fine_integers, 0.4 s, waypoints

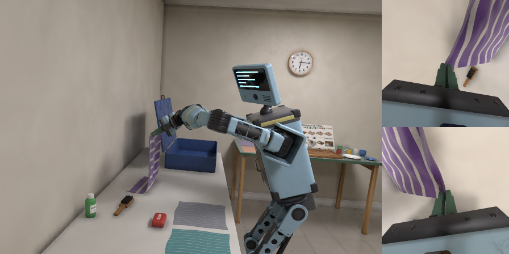R 713 -138 364, 84 -2 -55, 55 1 84, 6. L 713 100 366, 83 0 -56, -56 -1 -83, 3. Base. Camera 379 1594 662, 8 -98 -16, -99 -9 6
71261,-13753,36400,16206,16147,8568,571,71285,9967,36574,-16403,16238,-8803,299,0,0,0

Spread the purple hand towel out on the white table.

67327,-13687,32081,16442,16381,8334,734,67337,9909,32250,-16590,16459,-8573,518,8,15,0
